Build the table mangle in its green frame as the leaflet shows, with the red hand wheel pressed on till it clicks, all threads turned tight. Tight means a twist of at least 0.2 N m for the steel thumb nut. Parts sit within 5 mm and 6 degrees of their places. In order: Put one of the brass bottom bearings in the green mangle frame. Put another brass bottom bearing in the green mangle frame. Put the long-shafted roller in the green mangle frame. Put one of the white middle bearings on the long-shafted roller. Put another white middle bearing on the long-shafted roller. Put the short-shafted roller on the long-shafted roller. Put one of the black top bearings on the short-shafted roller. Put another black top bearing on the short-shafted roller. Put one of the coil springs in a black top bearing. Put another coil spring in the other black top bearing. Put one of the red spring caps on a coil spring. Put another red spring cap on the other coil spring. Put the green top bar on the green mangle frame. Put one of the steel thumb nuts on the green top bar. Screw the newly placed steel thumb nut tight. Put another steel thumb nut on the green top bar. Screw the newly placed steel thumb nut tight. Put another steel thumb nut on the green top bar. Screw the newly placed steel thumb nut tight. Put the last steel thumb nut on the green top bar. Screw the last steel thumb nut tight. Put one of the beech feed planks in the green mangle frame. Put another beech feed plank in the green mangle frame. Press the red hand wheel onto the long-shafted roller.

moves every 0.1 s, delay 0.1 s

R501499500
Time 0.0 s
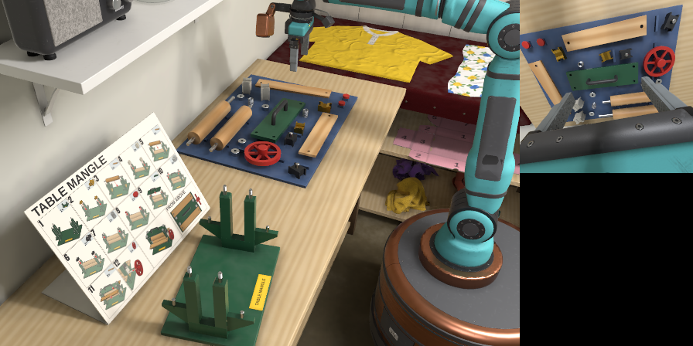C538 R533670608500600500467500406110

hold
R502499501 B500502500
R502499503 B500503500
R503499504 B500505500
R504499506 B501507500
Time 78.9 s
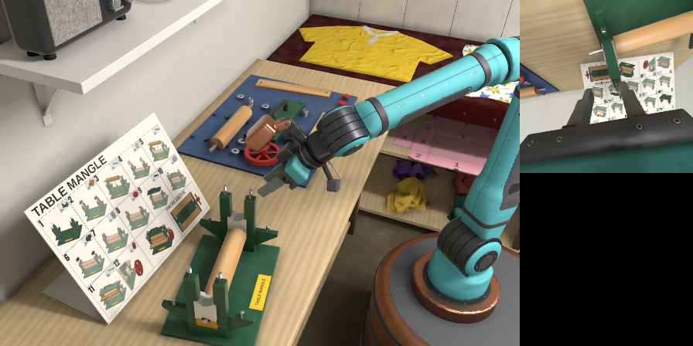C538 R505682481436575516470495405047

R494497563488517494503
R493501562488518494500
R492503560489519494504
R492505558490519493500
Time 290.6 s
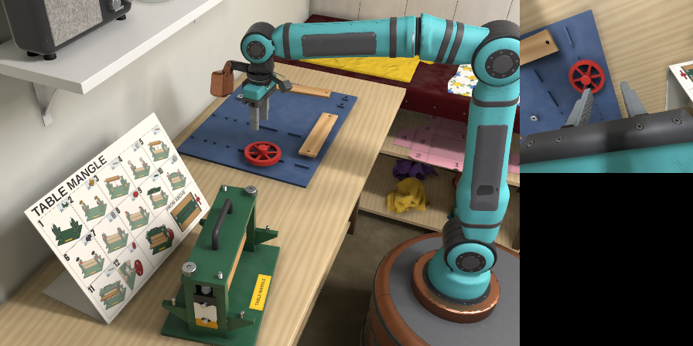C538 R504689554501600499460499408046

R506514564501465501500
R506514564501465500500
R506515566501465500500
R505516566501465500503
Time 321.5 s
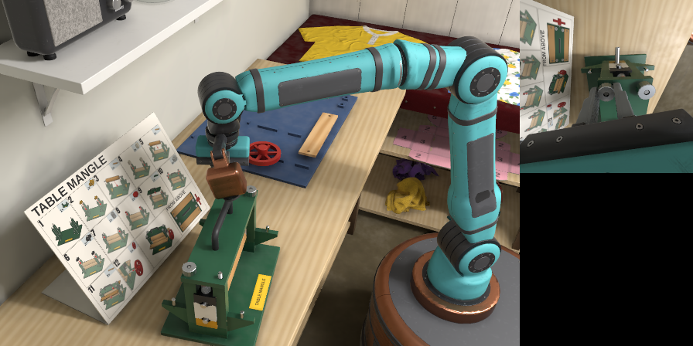C538 R484685476500600500599500487024

R502498501500567500500
R502498501500566500500
R502498500500566500500
R502498500501566500500
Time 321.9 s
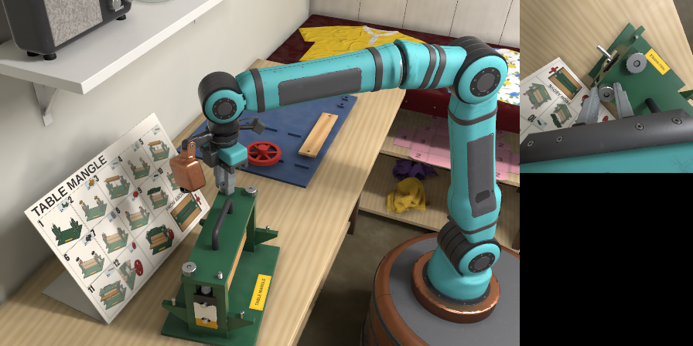C538 R484685477500600500557499418023

R501498500501567500500
R501498500500567500500
R501498500500567500500
R501498501500566500500
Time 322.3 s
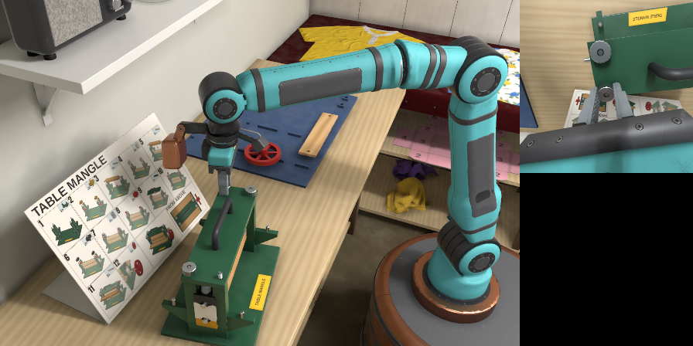C538 R484685477500600500479500402023

R501498501500566500500
R501498501500567500500
R501499501500567500500
R501499501500567500500
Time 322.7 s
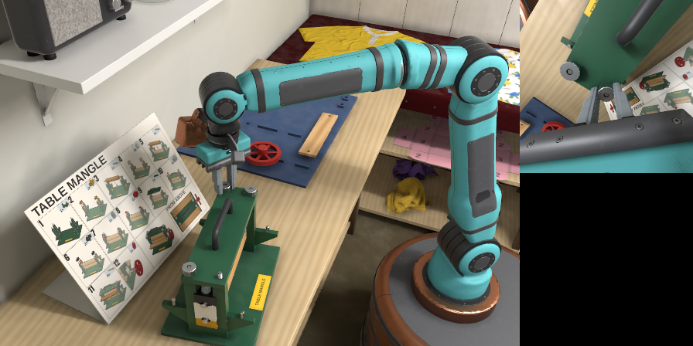C538 R484685476500600500414500449023

R502498501500566499500
R502498501500566499500
R502498501500566500500
R502498501500565500500
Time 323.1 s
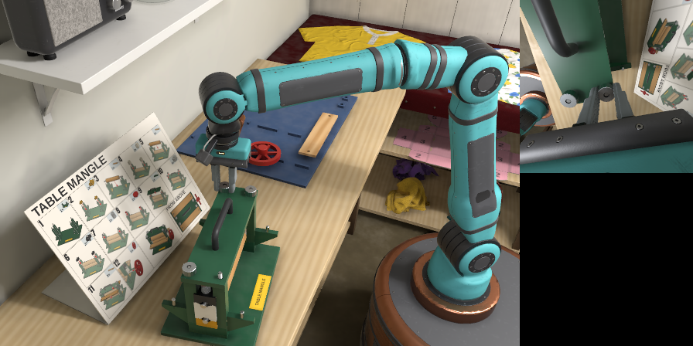C538 R484685476500600500404500529023

R502498501500558500500
R502498501500545500500
R502498501500515500500
R502498501500485500510
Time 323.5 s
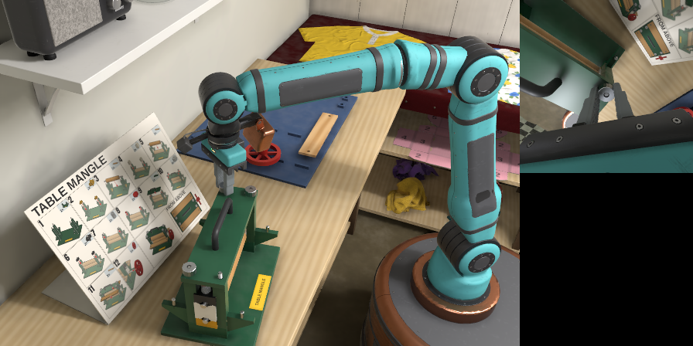C538 R483685476500600500447499585023

R502498501500459500500
R502498501500446500500
R501499500500441500500
R501499500500440500500
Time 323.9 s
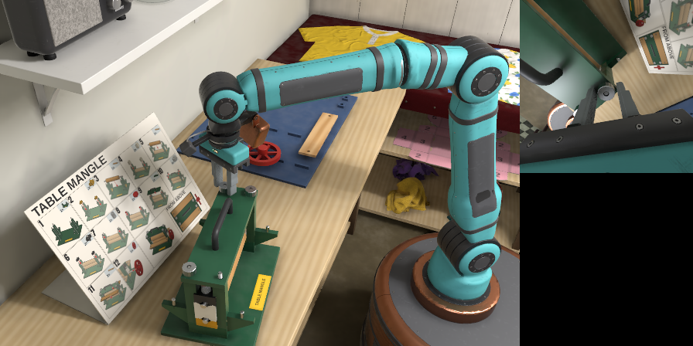C538 R484685477500600500422500563033

R501499500500440500500
R501499500500439500500
R502498500500439500500
R502498500500439500500
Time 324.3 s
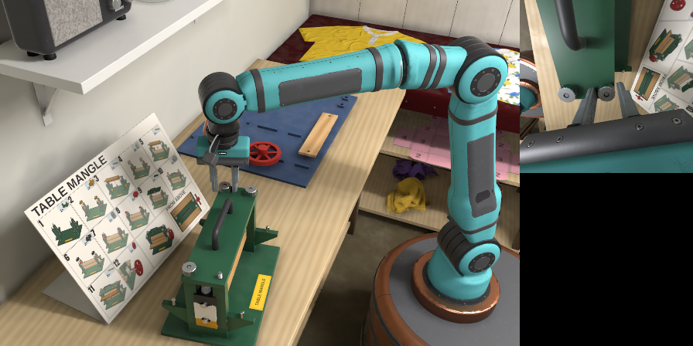C538 R484685477500600500400500493033

R502498501500440500500
R501499501500440501500
R501499501499440501500
R501498501499440500500
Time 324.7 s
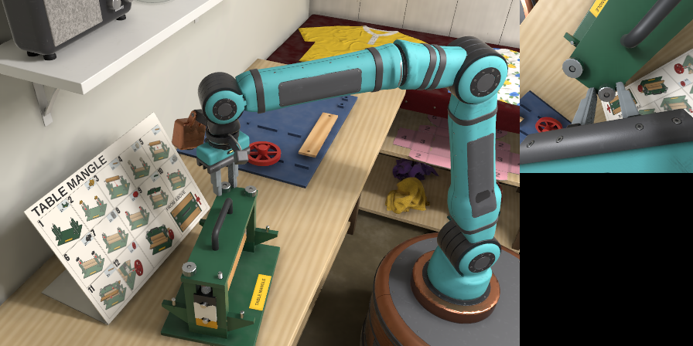C538 R484685476501600500432501427033

R502498501500440500500
R501498501500439500500
R502499500500439500500
R501498500500439500500
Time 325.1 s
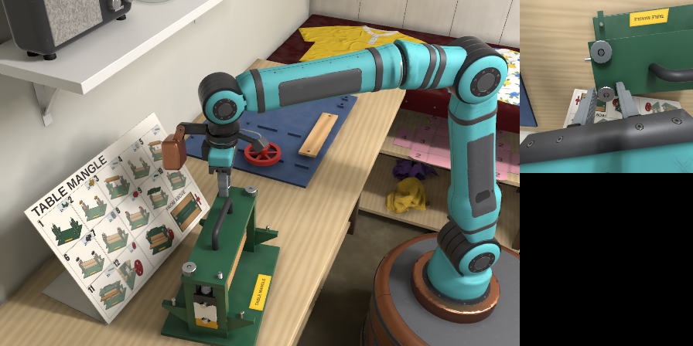C538 R484685476500600500500500400033

R501499500499440500500
R501498501499441500500
R501499501499447500500
R502498501500455500500
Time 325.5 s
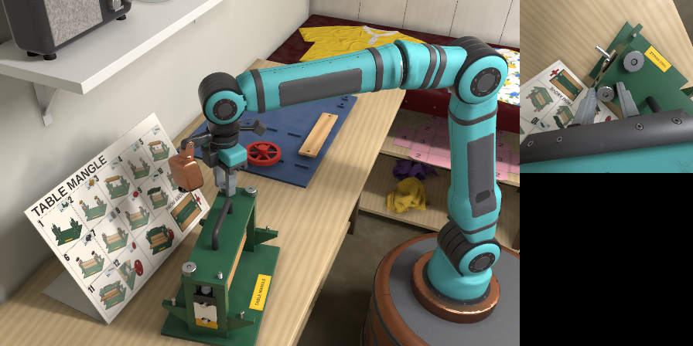C538 R484685476500600500568500427033

R501499501500472500500
R502498501500487500500
hold
hold
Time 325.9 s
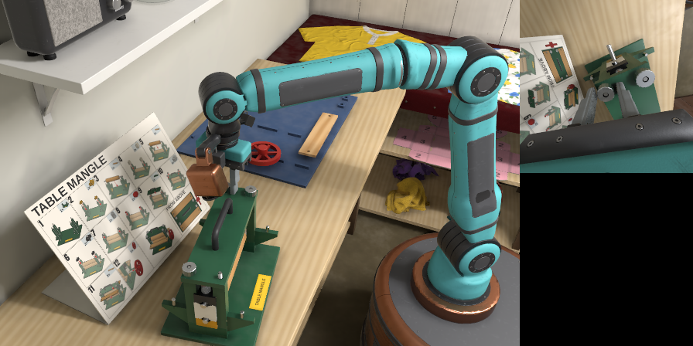C538 R484685477500600500592500461033

hold
R501499500500514500480
R501499500500529500500
R501499500500545500500
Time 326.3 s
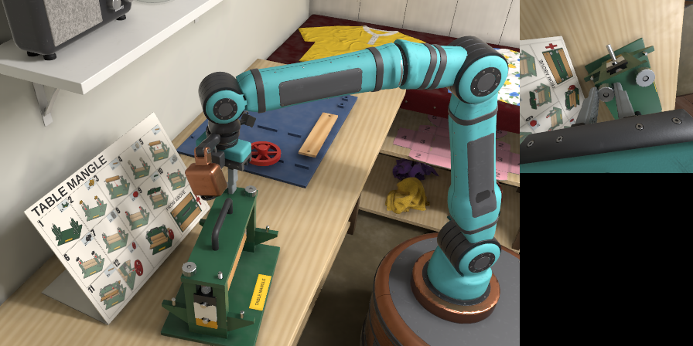C538 R484685477500600500588500453024

R502499500500554500500
R501499500500559500500
R501499500500561500500
R501499500500561500500
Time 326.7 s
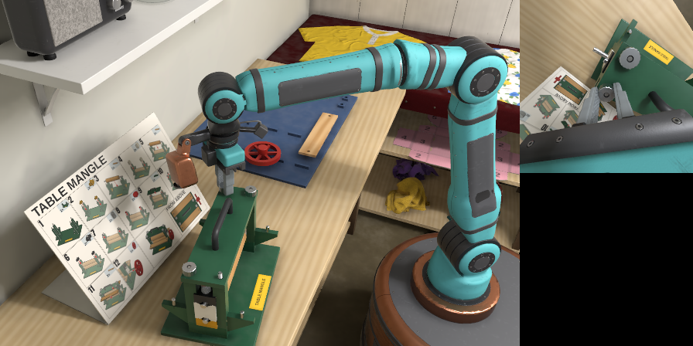C538 R484685477501600500533500406024

R501498500500561501500
R501498500500560501500
R501498500500560500500
R501498500500560500500
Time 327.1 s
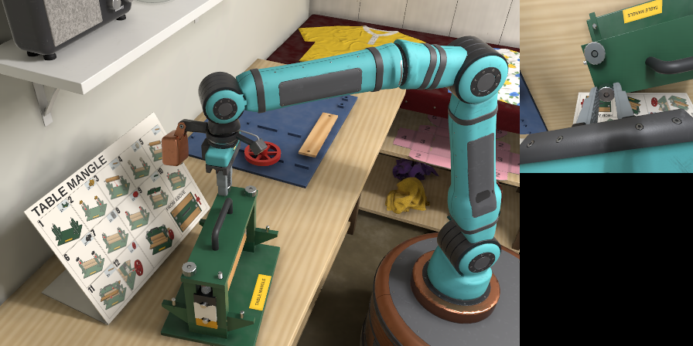C538 R484685476500600500460500408024

R501498501500560500500
R501498501501554500500
R501498501501546500500
R501498501500532500500
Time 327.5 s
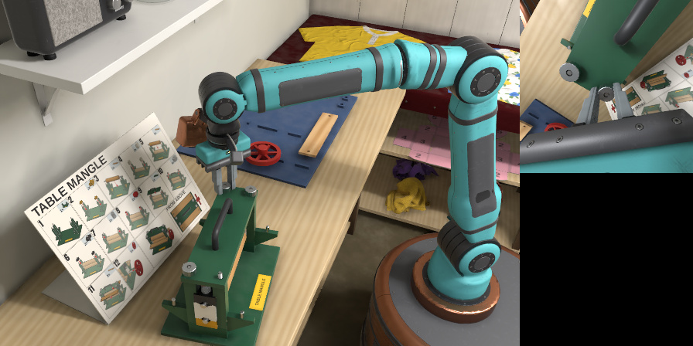C538 R484685476500600500414500449024

R501498501500521500500
R502498501500513500500
R502498501500511500500
R502498501500511500500
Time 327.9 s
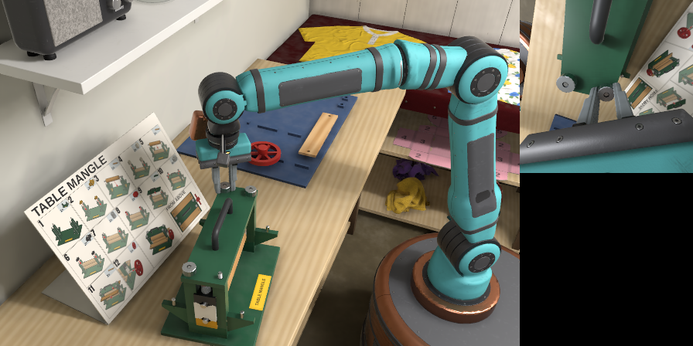C538 R484685476500600500403500475023

R502498501500512500500
R502498501500512500500
R502498501500511500500
R501498501500499500500
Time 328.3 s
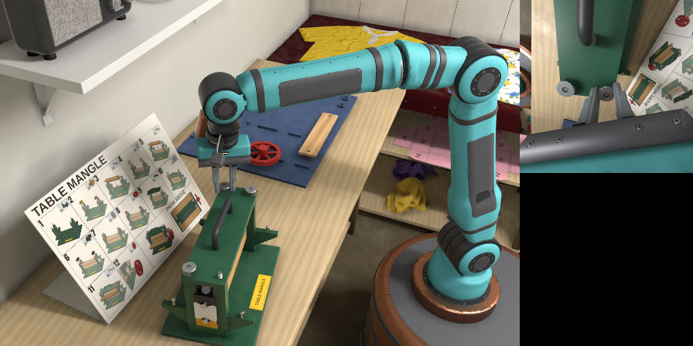C538 R484685476500600500401500488023

hold
hold
hold
hold
R501498500500499500513
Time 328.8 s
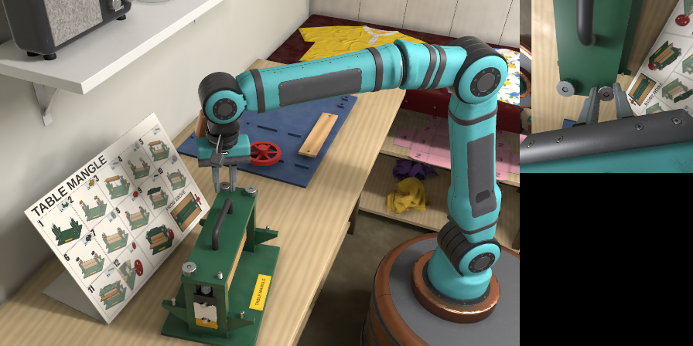C538 R484685477500600500401500485023

hold
hold
R502499501
R502498501
R502491501
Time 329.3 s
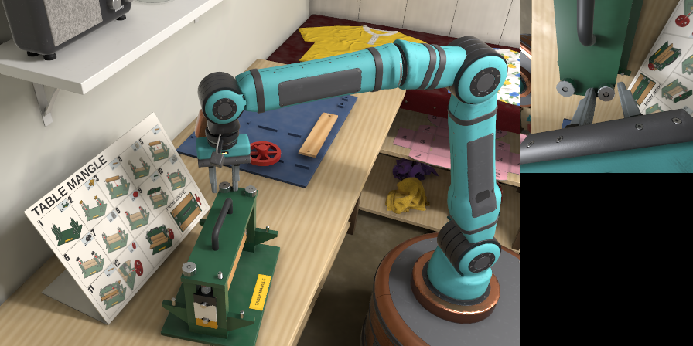C538 R484685476500600500401500485036

R501482501
R503477504500498501500
R505479510500496501500
R511486524500492500500
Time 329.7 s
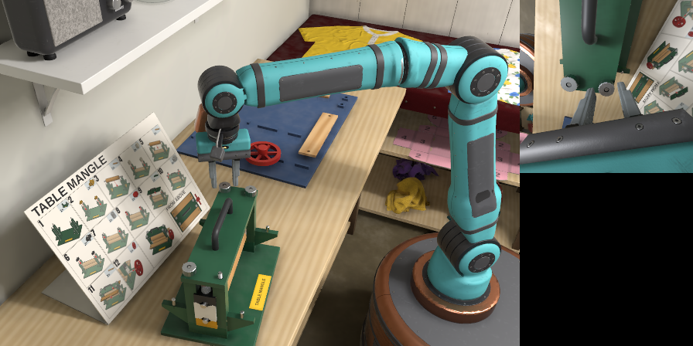C538 R484681477500600500401500484036

R515492538500487500500
R519499554500481500500
R522503564500477500500
R521506570500473500500
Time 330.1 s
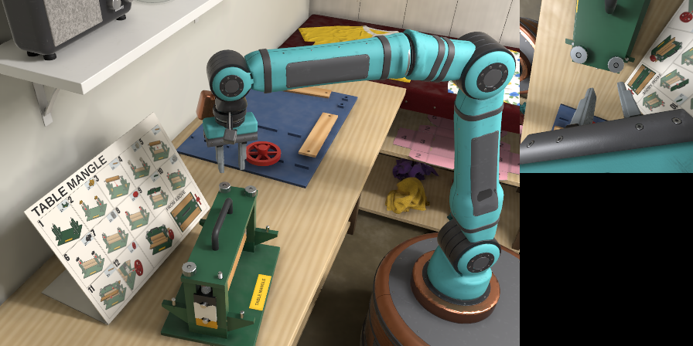C538 R488678488500600500405500470036

R519508572500471500503
R516509572500468500500
R515510572501467500500
R513511572501465500500
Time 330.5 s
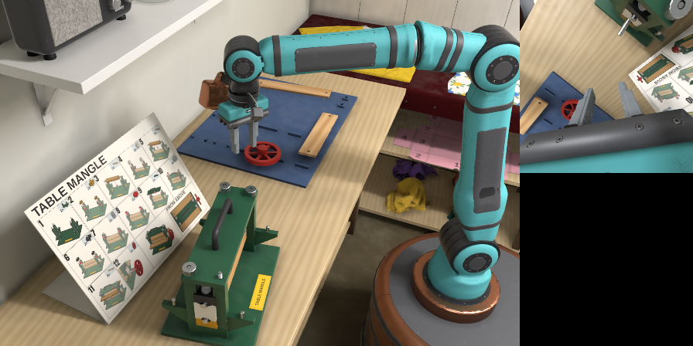C538 R494681513500600499421500439039

R511512571501465500503
R509512570500464500500
R508512569500465500500
R506512568501464501500
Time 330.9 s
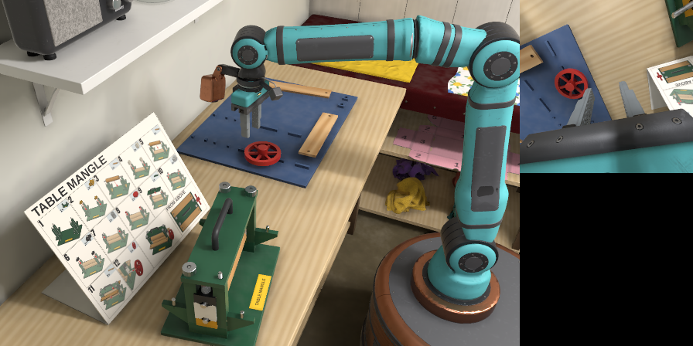C538 R498685539501600499454500411042

R505512566501464501503
R503512565501464500500
R502512565501465500500
R501513565501465500500
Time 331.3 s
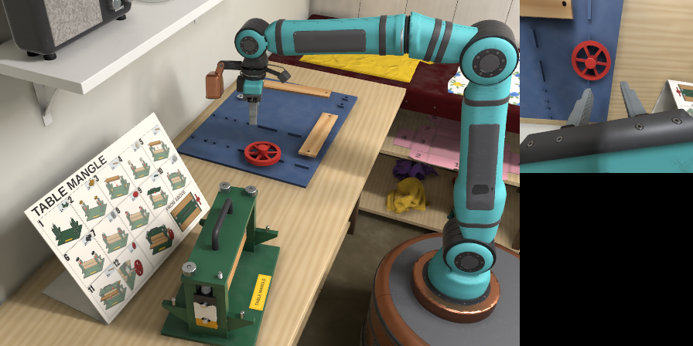C538 R500690562500600499497499400045

R500514565500464500503
R499514565500464500500
R498514566500464500500
R497514567501465500500
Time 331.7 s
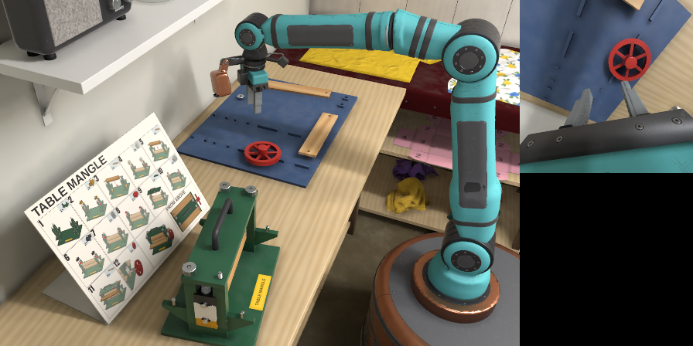C538 R499695586500600499540499408048

R496515567501464500500
R493516569501465500500
R492517569500465500500
R491518570500466500500
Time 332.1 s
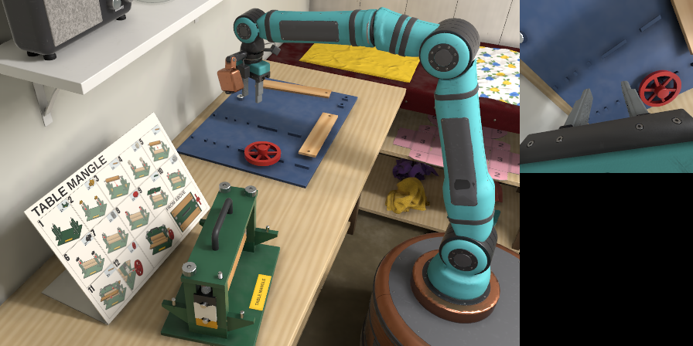C538 R497701610500600500575500434048

R490518570501467500500
R489519570501469500500
R487520568501471500500
R487521563501475500500
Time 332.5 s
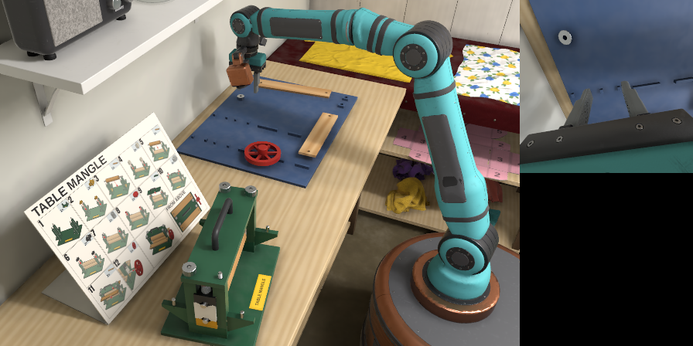C538 R494708636500600500595500470048

R487521556501479500500
R490518542501484500500
R493516527500489500500
R496510513501494500500
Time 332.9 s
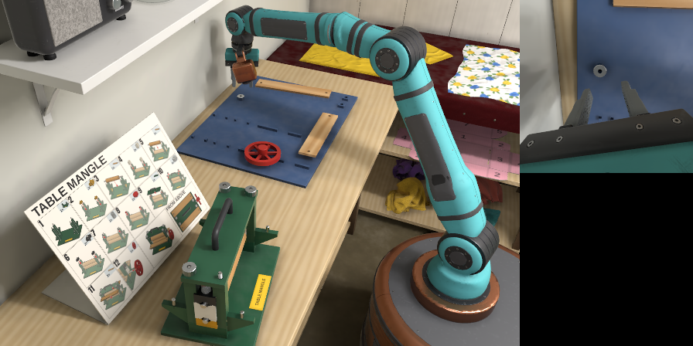C538 R488717658501600500600499499048

hold
hold
hold
hold
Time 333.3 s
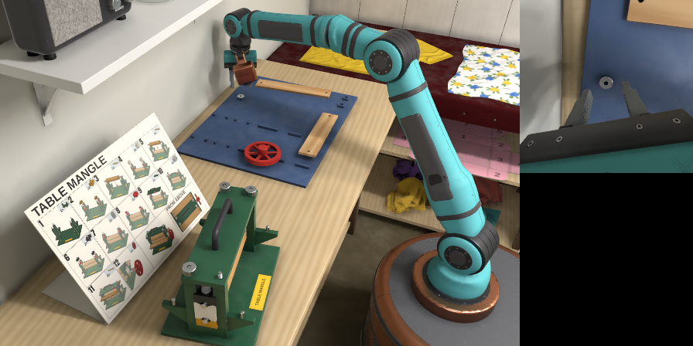C538 R488719660501600500600499503048

hold
hold
hold
R500498497
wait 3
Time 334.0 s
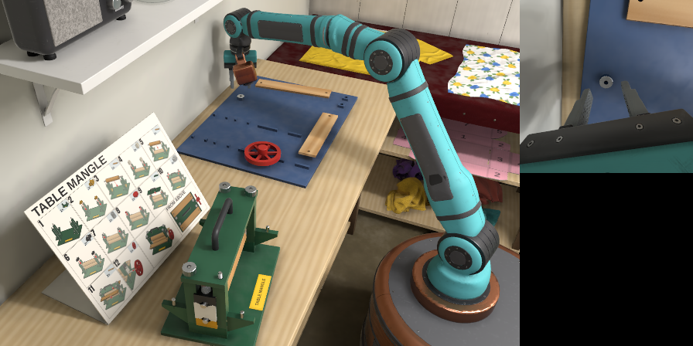C538 R487719660501600500600499502048

R500506499
R500514499499501501500
R500522499
R501523499
